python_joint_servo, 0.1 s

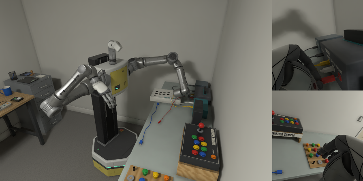R joints 4 84 49 131 -92 101 -121, 381 -381 333, 18 18 -97, 94 -33 12, 104, tips 9 -10 133, 25 112 135, 7 113 135, -11 113 131. L joints 94 55 -126 90 -117 93 -4, 607 484 35, 33 47 -82, 35 -87 -35, 0, tips 18 -41 122, 20 -58 124, 7 -48 70, -11 -45 63. Torso joints 642. Base. Camera 1080 -1024 904, -53 71 -47, 80 60 -1
right.servo_j([0.063, 1.459, 0.854, 2.295, -1.611, 1.758, -2.114])
right.gripper.move(0.104)
right.move_thumb(0.009, -0.010, 0.133)
right.move_index(0.025, 0.112, 0.135)
right.move_middle(0.007, 0.113, 0.135)
right.move_ring(-0.011, 0.113, 0.131)
left.servo_j([1.638, 0.956, -2.192, 1.564, -2.043, 1.628, -0.073])
left.gripper.move(0.000)
left.move_thumb(0.018, -0.041, 0.122)
left.move_index(0.020, -0.058, 0.124)
left.move_middle(0.007, -0.048, 0.070)
left.move_ring(-0.011, -0.045, 0.063)
torso.move(0.642)
base.move(0.000, 0.000, 0.000)

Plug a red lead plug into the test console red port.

right.servo_j([0.063, 1.460, 0.853, 2.295, -1.611, 1.758, -2.113])
left.servo_j([1.637, 0.953, -2.191, 1.551, -2.043, 1.624, -0.081])
left.move_thumb(0.019, -0.046, 0.121)
left.move_index(0.021, -0.053, 0.121)
left.move_middle(0.007, -0.048, 0.071)
